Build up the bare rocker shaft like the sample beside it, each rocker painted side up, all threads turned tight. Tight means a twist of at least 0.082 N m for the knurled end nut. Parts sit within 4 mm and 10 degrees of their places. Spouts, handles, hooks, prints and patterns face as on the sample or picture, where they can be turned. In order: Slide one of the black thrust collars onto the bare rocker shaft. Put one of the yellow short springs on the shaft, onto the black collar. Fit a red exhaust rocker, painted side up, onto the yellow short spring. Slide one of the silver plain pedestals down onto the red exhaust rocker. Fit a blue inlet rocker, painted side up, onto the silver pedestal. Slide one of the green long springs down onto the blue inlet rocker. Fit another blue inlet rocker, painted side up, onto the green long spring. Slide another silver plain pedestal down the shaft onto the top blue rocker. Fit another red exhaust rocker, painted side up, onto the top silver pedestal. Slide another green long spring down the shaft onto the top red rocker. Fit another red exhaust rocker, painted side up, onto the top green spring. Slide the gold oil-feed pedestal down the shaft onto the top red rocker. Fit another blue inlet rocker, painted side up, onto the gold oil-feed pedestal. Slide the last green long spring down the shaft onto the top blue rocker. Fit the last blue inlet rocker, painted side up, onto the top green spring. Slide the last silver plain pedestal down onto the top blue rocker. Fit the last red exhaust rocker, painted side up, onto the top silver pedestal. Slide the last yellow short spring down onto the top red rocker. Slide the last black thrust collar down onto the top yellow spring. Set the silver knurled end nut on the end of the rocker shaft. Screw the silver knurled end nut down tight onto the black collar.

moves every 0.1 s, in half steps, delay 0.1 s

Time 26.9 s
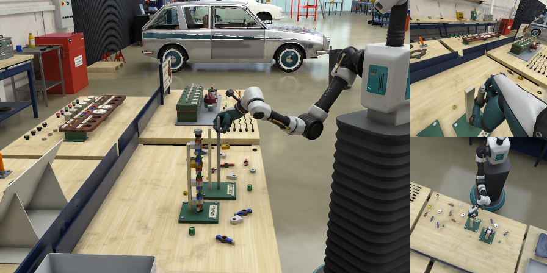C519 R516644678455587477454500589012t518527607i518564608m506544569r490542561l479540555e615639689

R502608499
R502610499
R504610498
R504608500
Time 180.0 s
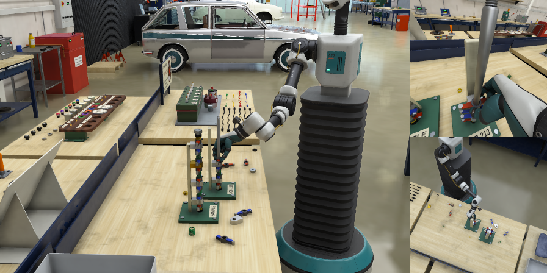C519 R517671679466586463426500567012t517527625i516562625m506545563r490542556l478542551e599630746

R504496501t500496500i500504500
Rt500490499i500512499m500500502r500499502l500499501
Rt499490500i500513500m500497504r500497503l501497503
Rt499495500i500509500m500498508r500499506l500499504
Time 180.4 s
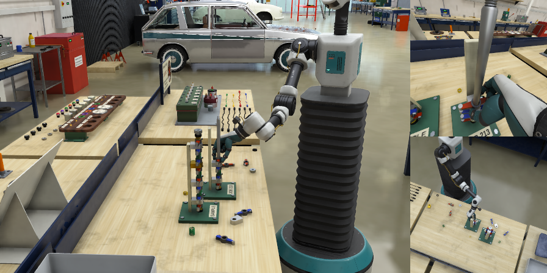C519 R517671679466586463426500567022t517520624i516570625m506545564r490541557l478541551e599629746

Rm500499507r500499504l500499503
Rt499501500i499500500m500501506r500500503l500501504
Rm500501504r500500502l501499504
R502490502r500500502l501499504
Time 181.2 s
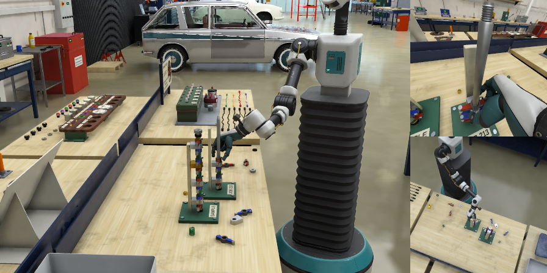C519 R518668680466586463426500567028t515517625i515576625m506544574r490540565l479539559e599630746

R540476540
R532494557
R511514572
R485528587
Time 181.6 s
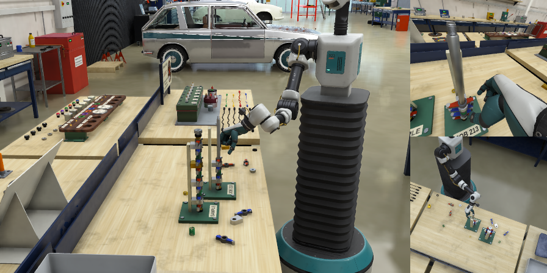C519 R524665689466586463426500567028t515517625i515576625m506544574r490540566l479539559e604637753

R465540598
R455546600
R450548602500502500500
R449548600
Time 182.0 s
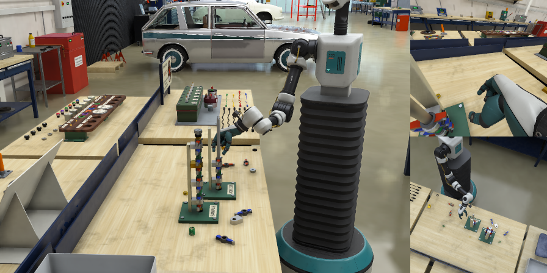C519 R517674707466586463425500567028t515517625i515576625m506544574r490540566l479539559e600645769

R447548599
R447548597
R447548599
R447548599500502500500
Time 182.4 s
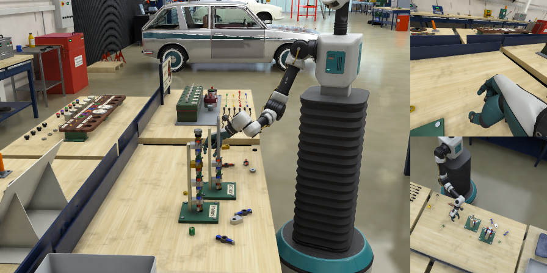C519 R506684726466586463426500567028t515517625i515576625m506544574r490540566l479539559e593646787

R447548597
R450546592
R455540582
R463532569
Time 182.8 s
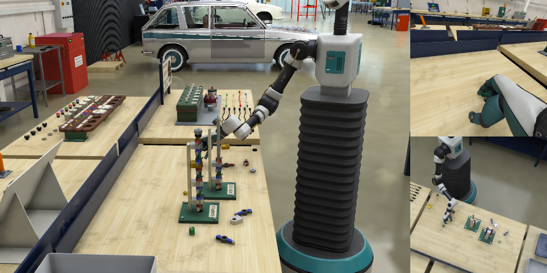C519 R496693744466586463426500568028t515517625i515576625m506544574r490540566l479539559e586644802

R469526556
R478518541
R486510524
R494504513
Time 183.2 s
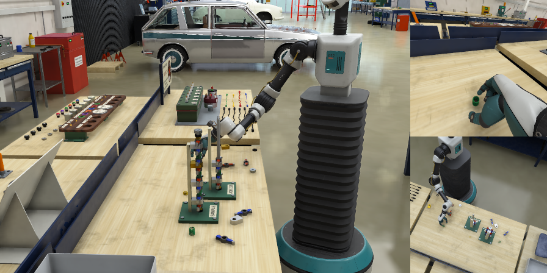C519 R490699754466586463427500568028t515517625i515576625m506544574r490540566l479539559e583641809

hold
hold
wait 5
R501496496
hold
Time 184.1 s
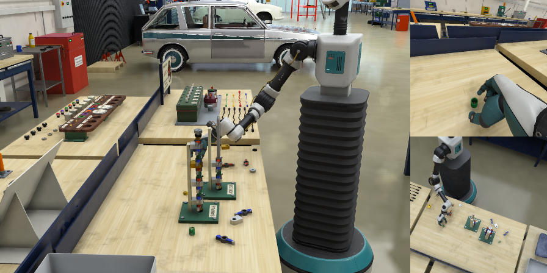C519 R489699756466586463427500568028t515517625i515576625m506544574r490540566l479539559e583641810

hold
hold
R496508501500502500500t500506500i500495500
R488518502
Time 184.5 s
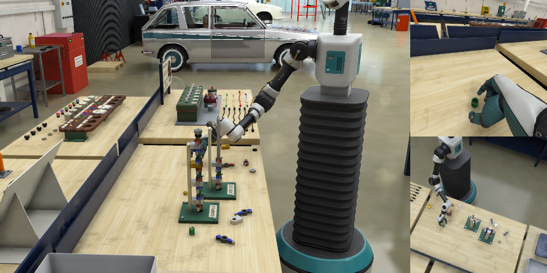C519 R489699755466586463427500568027t515517625i515576625m506544574r490540566l479539559e583641809

R486530502i500495500
R488532500t500505500i500494500
R494526501t500504500
R496516501502500500500t500504500i500494500
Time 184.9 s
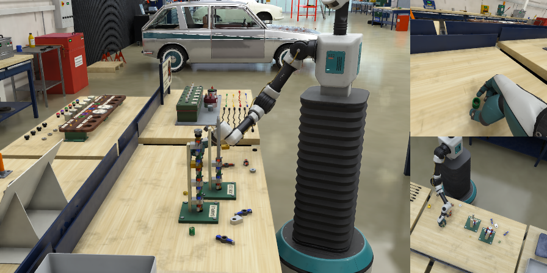C519 R486706756466587463427500569017t515524625i515569626m507544574r490540566l479539559e582641804

R500506500t500505500i500494500
Rt500505500i501494500
Rt500505500i501494500
Rt500505500i501494500
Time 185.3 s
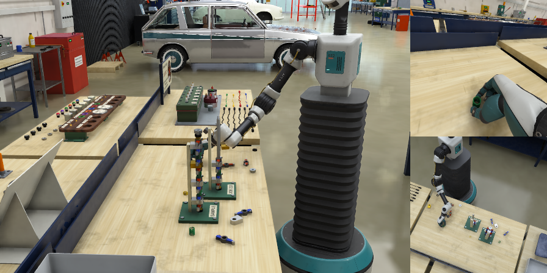C519 R486707756466587464427500569009t515529625i516563626m507544574r490540566l479539559e582642802

Rt500504499i500495499
Ri500495498m500500497r500501498l500501498
Rt500505498r500500497l500500497
Rm500500497
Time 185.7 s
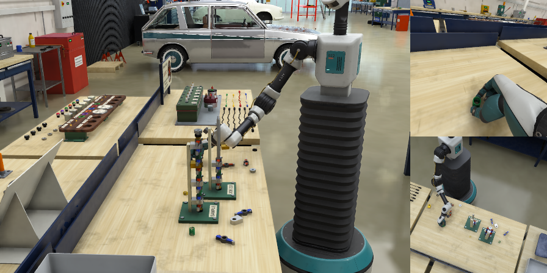C519 R486707756466587464427500569008t515529625i515561626m507544573r490540565l479539558e582642802

Rm500500497r500500497l500500498
R502490500m500500497l500501498
R502482500m500500497
R502466498r499501498
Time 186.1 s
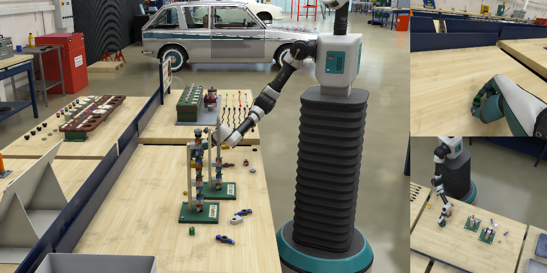C519 R486707756466587464427500569008t515530624i515561626m507544569r490540561l478540555e582642802

R505446497
R511426483
R521410469500502500500
R532404450
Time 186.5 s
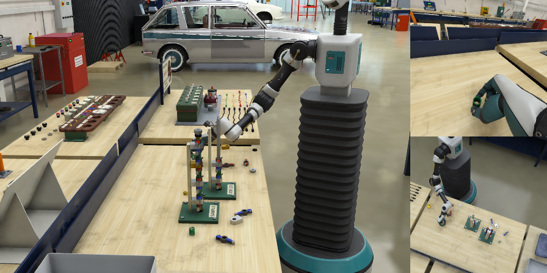C519 R487696754466587464427499569008t515530624i515561626m507544568r490541560l478540555e581640807

R537402439500504500500
R540406433
R543408428500504500500
R543410428500504500500
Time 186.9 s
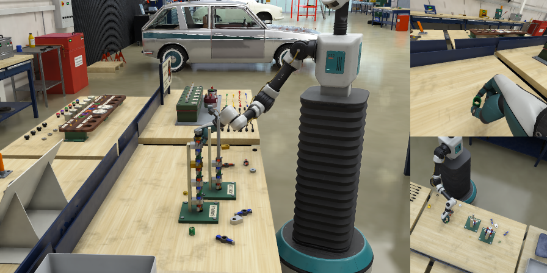C519 R494678743465587465429500570008t515530624i515561626m507544568r490541560l478540555e581640805

R543412426500504500500
R546412424500504500500
R546414424500504500500
R546412424500504500500
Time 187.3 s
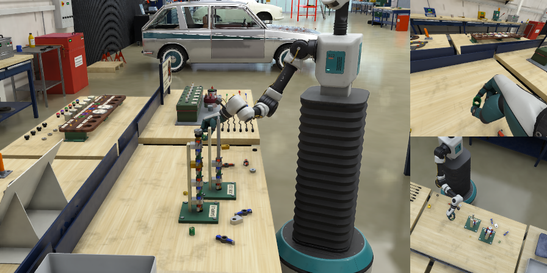C519 R502662728464587466431500572008t515530624i515561626m507544568r490541560l478540555e584642791

R546414424500504500500
R548416424500504500500
R548414422500504500500
R546416424500504500500
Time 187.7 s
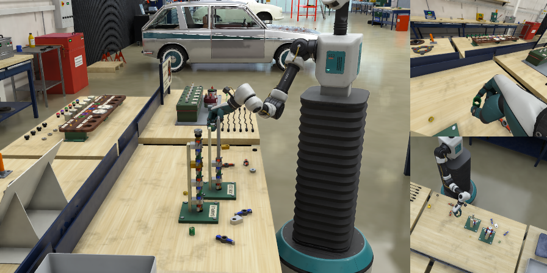C519 R511646714463587467433500574008t515530624i515561626m507544568r490541560l478540555e589640771

R544416422500504500500
R542418419500504500500
R540422419500504500500
R534428422
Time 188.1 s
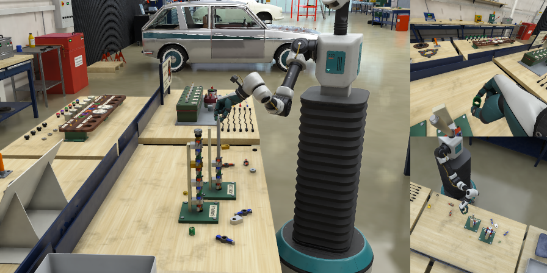C519 R518631698462587468435500576008t515530624i515561626m507544568r490541560l478540555e594632751

R529438429498504500500
R521450438
R516460448500502502500
R510472463
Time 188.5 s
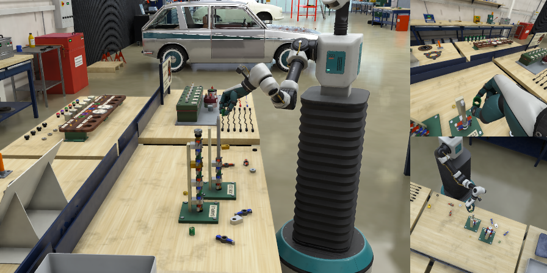C519 R523620685462587469437500578008t515530624i515561626m507544568r490541560l478540555e598620737

R508480475
R504488486498500500500
hold
hold
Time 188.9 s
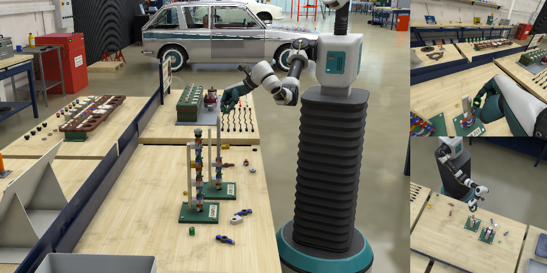C519 R524617680461587469437500578008t515530624i515561626m507544568r490541560l478540555e598615733

hold
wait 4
R506496503
R505496505
hold
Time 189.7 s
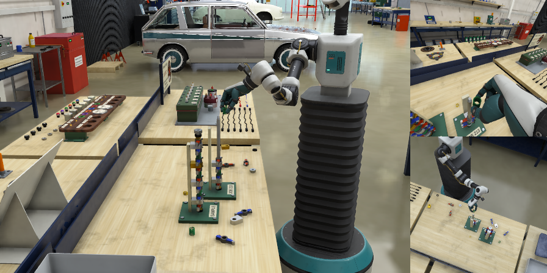C519 R524617680461587469437500578008t515530624i515561626m507544568r490541560l478540555e598614733

hold
R502496500
hold
R496496499
R486494498
R476496496
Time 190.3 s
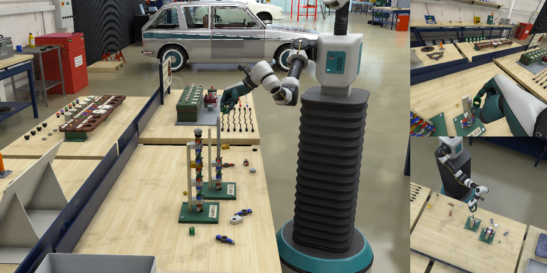C519 R523617680461587469437500578008t515530624i515561626m507544568r490541560l478540555e598615733

R473498494
R475502494
R482502495
R494508499
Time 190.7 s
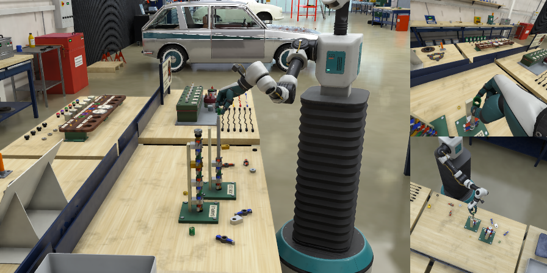C519 R518618679461587469437500578008t515530624i515561626m507544568r490541560l478540555e595612733

R502514500
R504520501
R504520501
R502524500t502505499l501500499
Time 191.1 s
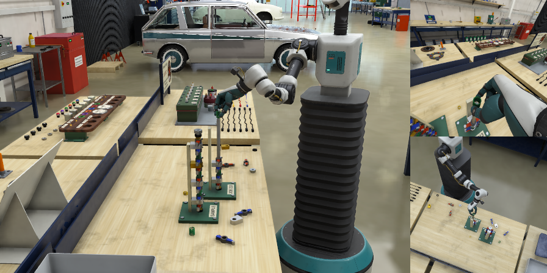C519 R517621678461587469437500578008t515530624i515561626m507544568r490541560l478540555e595612733

R502532502
R504550503
R504568503
R504588501
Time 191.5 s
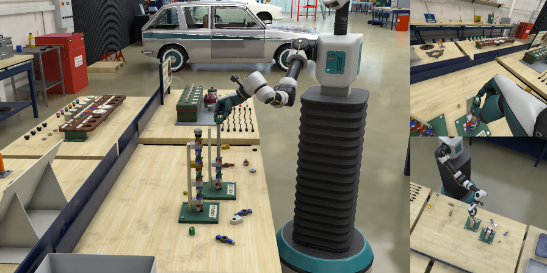C519 R517629679461587469437500578008t517530624i515561626m507544568r490541560l479540554e595615735

R504604501
R504610501t499505499
R504606501
R504592501
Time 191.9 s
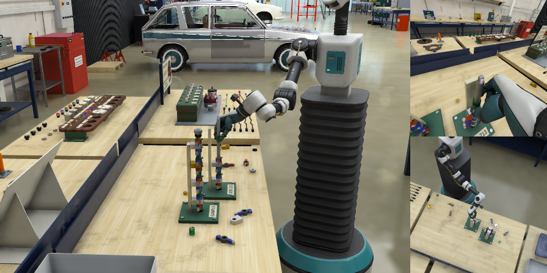C519 R517650679461587469437500578008t516530624i515561626m507544568r490541560l479540554e597621738

R504576501500500500500
R504556503
R504538503
R502518502
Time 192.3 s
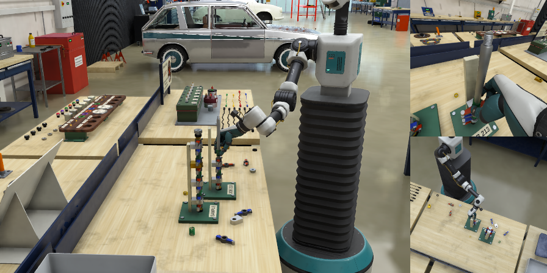C519 R517664679461587469437500578008t516530624i515562626m507544568r490541560l479540554e598623740

R502506500
hold
hold
hold
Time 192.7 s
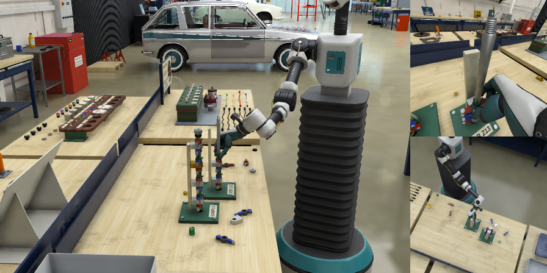C519 R517667678461587469437500578008t515530624i515562626m507544568r490541560l479540554e598623739

Rt500502499i500497499
Rt500501500i500499500
Rt500498500i500502500
Rt500496500i500504500
Rt500489500i500512500m500500502r500500502l500500501
Rt500486500i500516500m500499503l500499503
Rt500489500m500499504r500501503l500499504
Rt500495500i500506500m500500504r500500503l501499504
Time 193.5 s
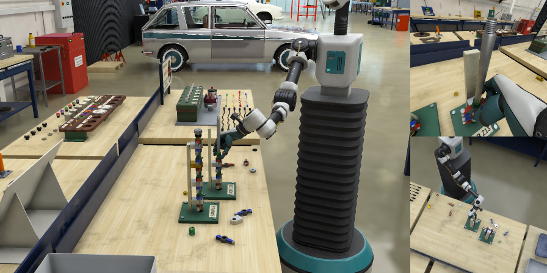C519 R517667678461587469437500578023t515520625i515573626m507544569r490541561l478540555e598622739

Rl501500502
Rm499501502r500500502l500500502
R505492505r500500502l500500501
R511488510
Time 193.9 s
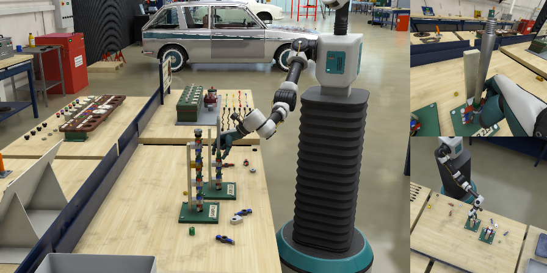C519 R517667678461587469437500578031t515515625i515579626m507544573r490541564l479539559e598622739

R524484518m500500501r500499501
R538480528
R547484539500498500500
R546490547500492500500
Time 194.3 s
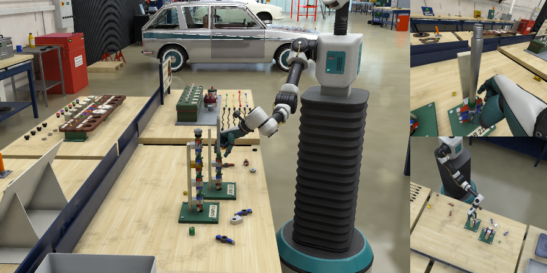C519 R521664681461587469437500578031t515515625i515579626m506544574r490540566l478539560e600627743

R541498553500484500500
R534504558500478500500
R527512561500470502500
R517518561500464502500
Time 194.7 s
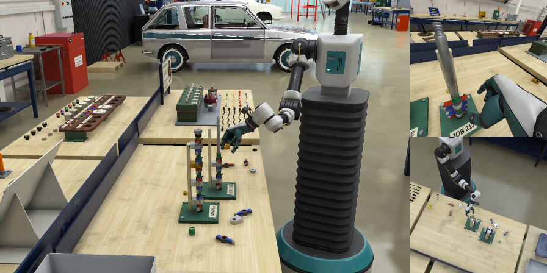C519 R529664691465587465430500572031t515515625i515579626m506544574r490540566l478539560e607639755

R511522560500460500500
R505522559500458500500
R504524555500458500500
R502524553500460500500
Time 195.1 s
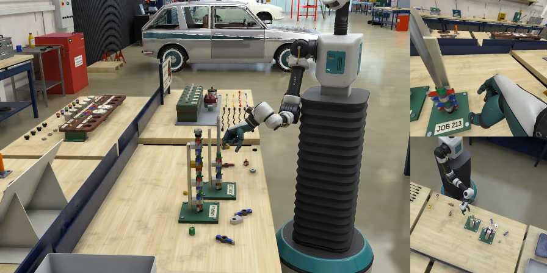C519 R531668702474587457414500552031t515515625i515579626m506544574r490540566l478539560e609648773

R501524551500460500500
R499524550500458502500
R497524550500458502500
R495524548500458500500
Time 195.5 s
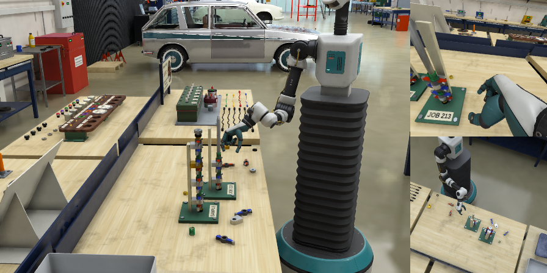C519 R531674712487587452404500527031t515515625i515579626m506544574r490540566l478539560e605651794

R495524546500458500500
R495526546500458500500
R495526546500460500500
R495526546500460500500
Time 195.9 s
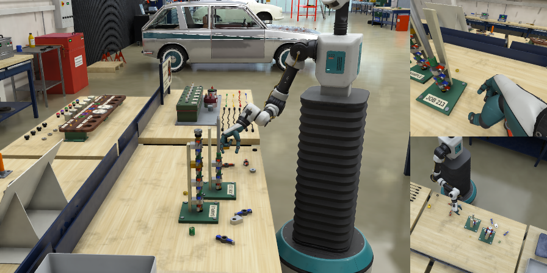C519 R531679721500587450400500499031t515515625i515579626m506544574r490540566l478539560e596647815

R496526544500458500500
R496526544500458500500
R494524544500458500500
R494526544500458500500
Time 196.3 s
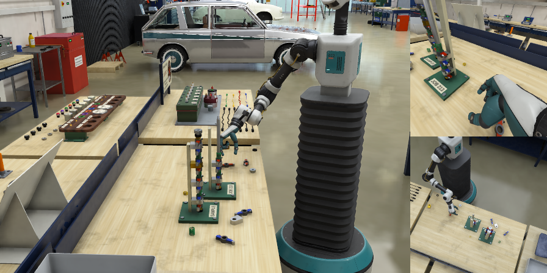C519 R530685730514587452404500471031t515515625i515579626m506544574r490540566l478539560e586636831

R494526544500460500500
R494526542500460500500
R494524540500460500500
R494522538500462500500
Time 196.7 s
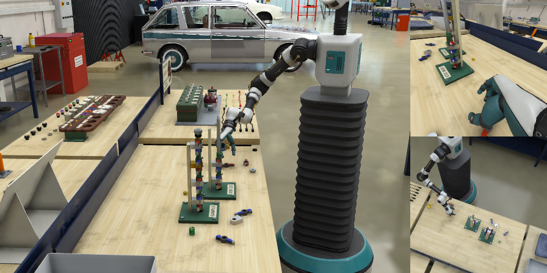C519 R529690738527587458416500446031t515515625i515579626m506544574r490540566l478539560e577625838

R497520536502466500500
R497520534502468500500
R498518530502468500500
R498516528500470500500
